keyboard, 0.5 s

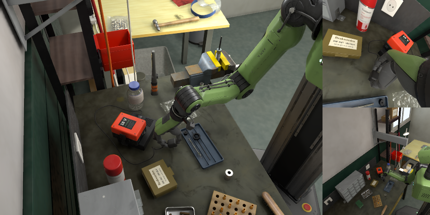R 31 865 584, 25 97 -4, -97 25 4, 33, tips 14 21 124, 24 65 126, 6 72 125, -10 40 60. Camera 1678, 0 75 66, 100 0 0

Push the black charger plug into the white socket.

> r19 x15 ring 0 1 -2
